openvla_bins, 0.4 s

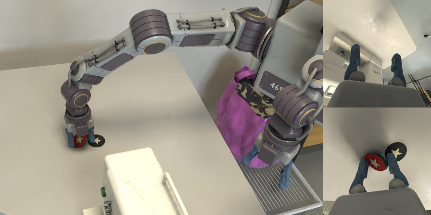R -229 92 1220, -5 72 69, 93 -21 29, 42. L 213 129 876, -13 74 66, 76 51 -41, 72. Base. Camera 925, 13 -74 -66

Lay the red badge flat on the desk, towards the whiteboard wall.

119 130 124 128 128 128 149 128 128 128 128 128 128 255 128 128 128
